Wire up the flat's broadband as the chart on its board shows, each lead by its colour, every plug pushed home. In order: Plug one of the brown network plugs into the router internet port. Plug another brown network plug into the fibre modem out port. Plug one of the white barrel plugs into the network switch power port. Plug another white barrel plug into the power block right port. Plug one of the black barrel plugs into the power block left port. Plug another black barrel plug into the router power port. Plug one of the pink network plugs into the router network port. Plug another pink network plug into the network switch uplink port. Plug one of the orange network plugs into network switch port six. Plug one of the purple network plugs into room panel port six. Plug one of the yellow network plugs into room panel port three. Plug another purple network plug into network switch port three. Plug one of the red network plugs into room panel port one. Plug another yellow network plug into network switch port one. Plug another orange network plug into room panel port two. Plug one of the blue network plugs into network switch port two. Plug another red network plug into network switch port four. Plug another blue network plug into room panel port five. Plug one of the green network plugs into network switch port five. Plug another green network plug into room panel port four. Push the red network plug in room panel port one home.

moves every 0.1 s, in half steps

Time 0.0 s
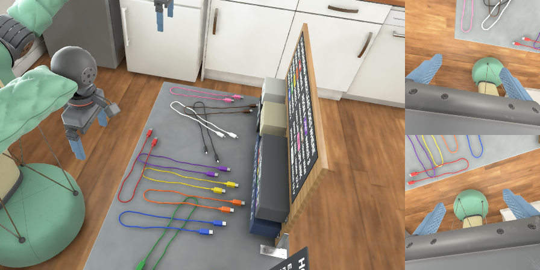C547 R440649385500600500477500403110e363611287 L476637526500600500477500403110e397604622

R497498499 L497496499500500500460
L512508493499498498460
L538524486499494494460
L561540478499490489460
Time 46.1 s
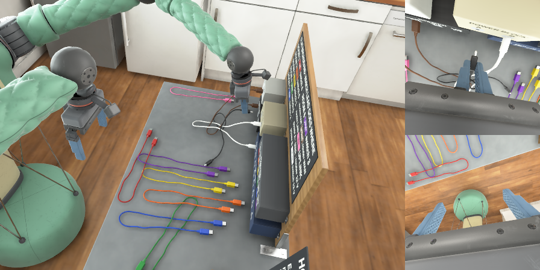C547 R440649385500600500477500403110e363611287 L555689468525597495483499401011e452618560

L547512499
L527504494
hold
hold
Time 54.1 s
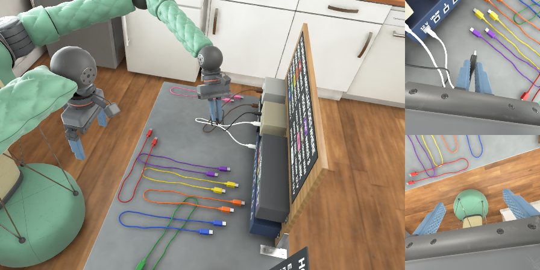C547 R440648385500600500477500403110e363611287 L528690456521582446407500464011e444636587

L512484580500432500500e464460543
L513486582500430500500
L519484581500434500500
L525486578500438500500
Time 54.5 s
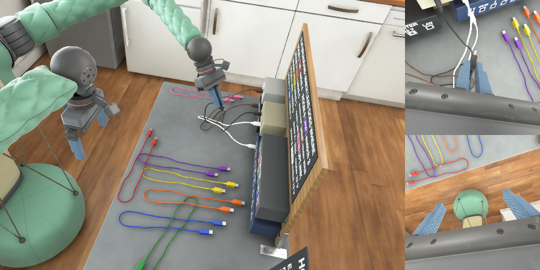C547 R440649385500600500477500403110e363611287 L531687473543582461433500426011e436629597

L535488572501442502500e496484500
L546488564500446500500e506482485
L559488554500450500500e517486472
L566488546502456499500e524490464
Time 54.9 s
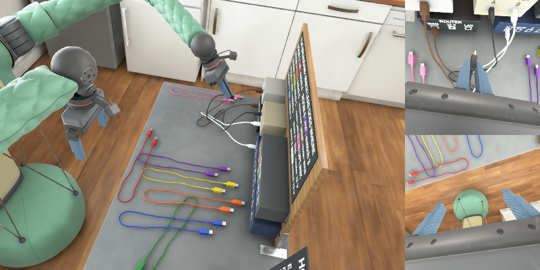C547 R440649385500600500477500403110e363611287 L542685486554582480465499406011e435625597

L573492537502462499500e533494452
L575498529500468500500e536500448
L576512522500480500500e537512450
L574526514e538522452
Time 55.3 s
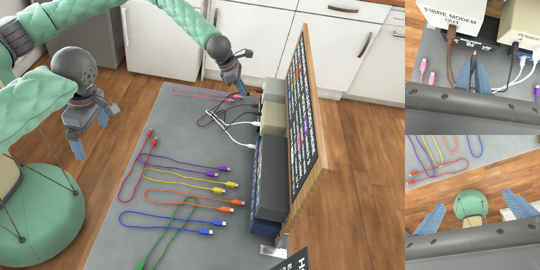C547 R440649385500600500477500403110e363611287 L558687492556582491484500401011e440624590

L556550506e536532457
L537570500e533538464
L519582497e528542471
L509582495e523542476
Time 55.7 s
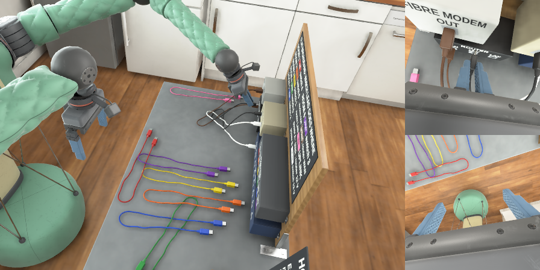C547 R440649385500600500477500403110e363611287 L565700492556582491484500401011e444630584

L502570499e521538477
L500548500
L498524501
L497506499
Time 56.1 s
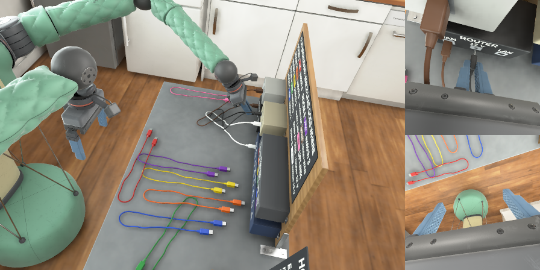C547 R440649385500600500477500403110e363611287 L566712492557582490483500401011e446635583

hold
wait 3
L500498500500502500500
L504498500499504498500
L508498498
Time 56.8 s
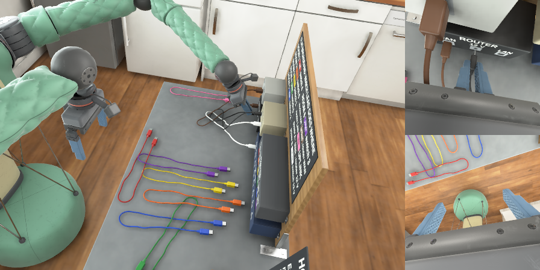C547 R440649385500600500477500403110e363611287 L567712492557582489482500402011e446636583

L508498498
L508498498
L510496497
L512496498
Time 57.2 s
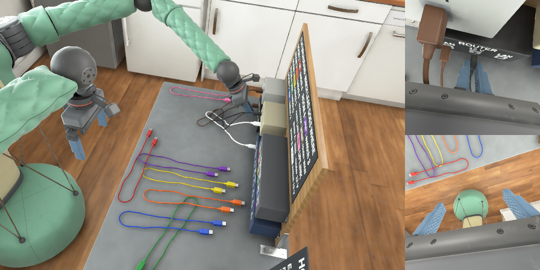C547 R440649385500600500477500403110e363611287 L568712491557582489482500402011e447636582

L514496497
L517496498
L517496498
L517496498
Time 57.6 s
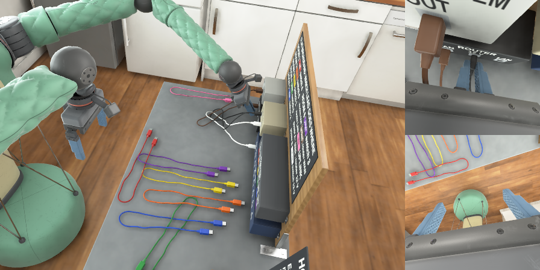C547 R440649385500600500477500403110e363611287 L570712491556582489482500402011e448637580

hold
L518498499
hold
hold
L509498500
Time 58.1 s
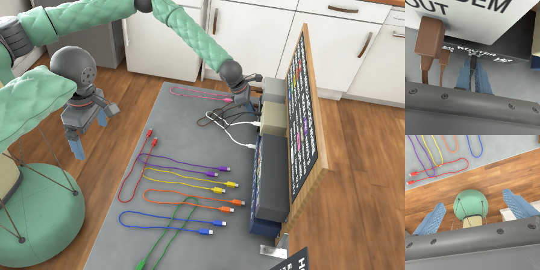C547 R440648385500600500477500403110e363611287 L570712491555583490482500402011e448637580

L503498501499500494510
L500498500499500494509e503502494
hold
hold
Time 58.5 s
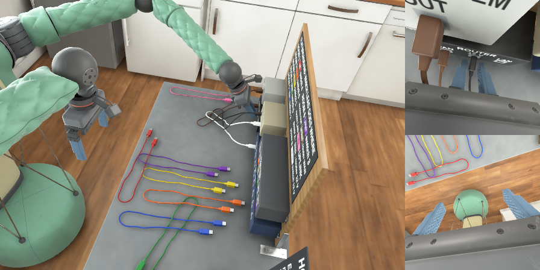C547 R440649385500600500477500403110e363611287 L570713491557582489482500402020e448636580

L494490501
L479470503
L460444506
L446422509500500500503e479472528
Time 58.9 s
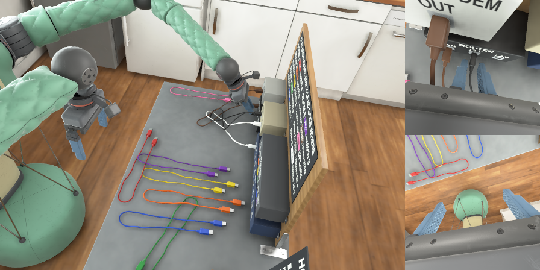C547 R440649385500600500477500403110e363611287 L567707492557581489482500402020e445634584

L439410513500498500500e471464534
L433412519e469466535
L433424528500498500500e466478542
L433454548500498500500e459496554
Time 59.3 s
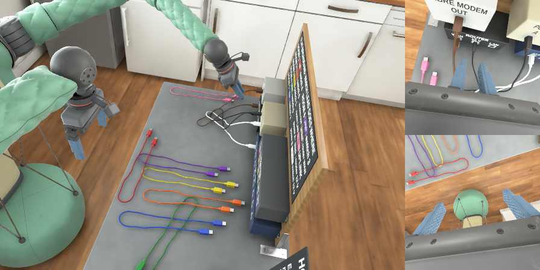C547 R440649385500600500477500403110e363611287 L553690496558581490483500401023e437626594

L433484569e454508562
L434506584501498502500e448518567
L435512586500498500500e443526570
L437522585500498500500e442534569
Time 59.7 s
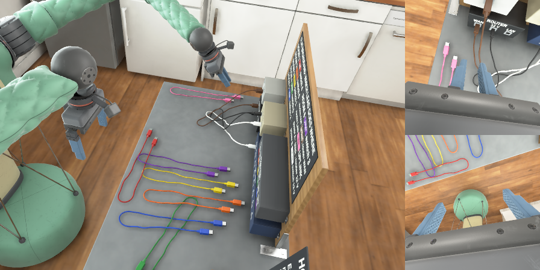C547 R440649385500600500477500403110e363611287 L540690512558581491484500401023e424629611

L443532575500498500500e450534555
L462550551e473530531
L481558524500498500500
L495538503
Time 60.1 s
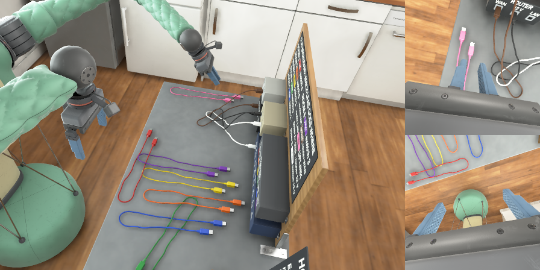C547 R440648385500600500477500403110e363611287 L532700522558581491485499401023e416635620

hold
L497496499
hold
hold
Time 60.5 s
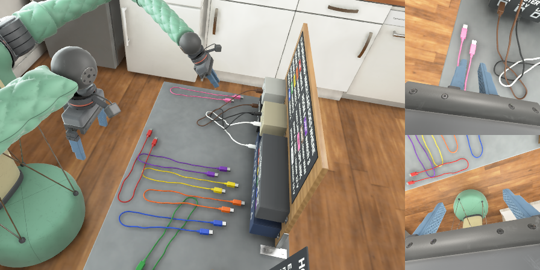C547 R440649385500600500477500403110e363611287 L532701523558581491486500401023e415636620

hold
hold
L498496496
hold
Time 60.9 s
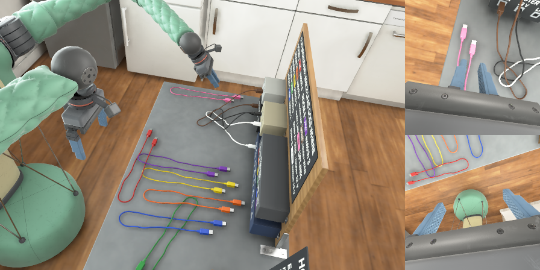C547 R440649385500600500477500403110e363611287 L532702523558581491486500401023e415636620

hold
hold
L508510498
L519526497
L528542494
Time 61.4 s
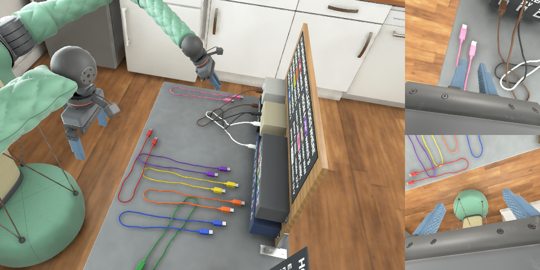C547 R440649385500600500477500403110e363611287 L535705522558581491486500401023e417637619

L535546492e542506463
L535550492502500499500
L534544495
L529540495
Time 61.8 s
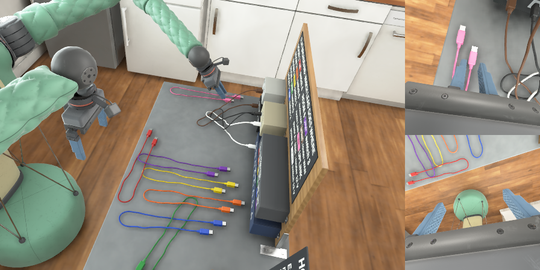C547 R440649385500600500477500403110e363611287 L542716521558581492486500401023e423639614

L523530496500500500500
L516522496
L510510497
L504504498
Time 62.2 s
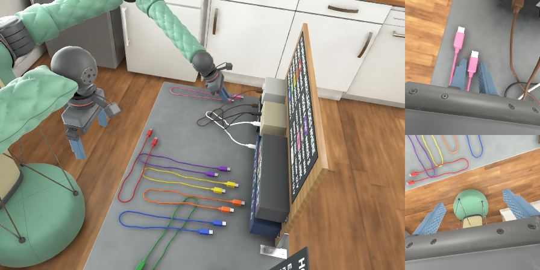C547 R440649385500600500477500403110e363611287 L546721521558581492486500401023e426640611

hold
hold
L497496499500500500477
hold
hold
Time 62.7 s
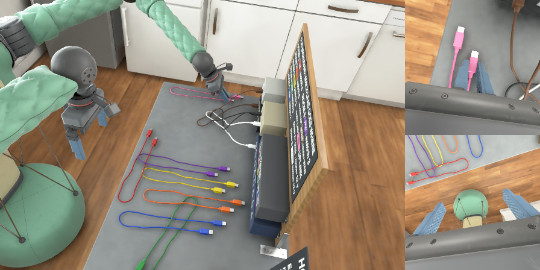C547 R440649385500600500477500403110e363611287 L546721521558581492486500401015e427641611

hold
L497492499
L497470499e509488488
L497442499
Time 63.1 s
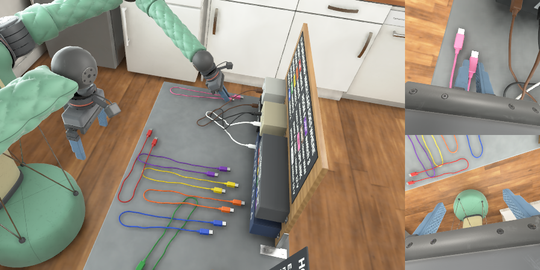C547 R440649385500600500477500403110e363611287 L546720521558581492486500401014e426640611

L498412496
L497396499e496472497
L499386498e497464495
L499390494500502500500e500464491
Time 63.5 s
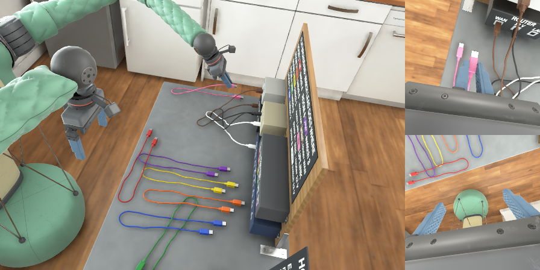C547 R440648385500600500477500403110e363611287 L546697521558581492486500401014e424634612

L507404467
L514426438
L520458412
L524482398e566478416
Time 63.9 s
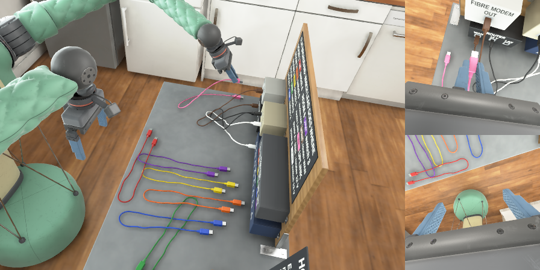C547 R440649385500600500477500403110e363611287 L549685507558581491485500401014e428627605

L524494391502502499500e568480408
L525496392e564486408
L529502395e563494404
L535516406e560504405
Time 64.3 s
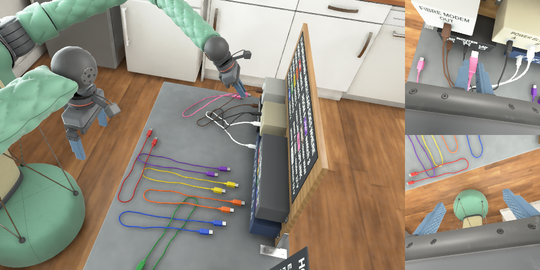C547 R440649385500600500477500403110e363611287 L556686486558581491484501401014e440623588

L541544434499502498500e554524420
L543574467e544540439
L532594492e533552461
L515594499e526550472
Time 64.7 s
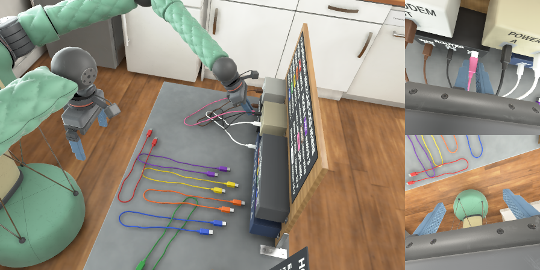C547 R440649385500600500477500403110e363611287 L564702478558581491484501401014e448628577

L503574501e519542480
L498554501e515534482
L498528501
hold
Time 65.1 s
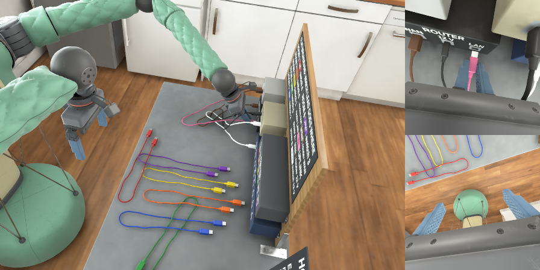C547 R440649385500600500477500403110e363611287 L564712478558581491483500401014e450634575

hold
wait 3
L497496504
hold
hold
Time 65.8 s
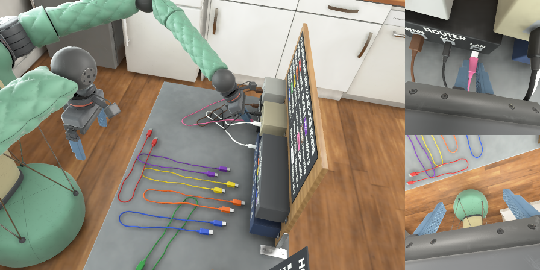C547 R440649385500600500477500403110e363611287 L564712479558581491483500401014e450634576

hold
hold
L502498499501502502500
L504498498499502503500
L508496498
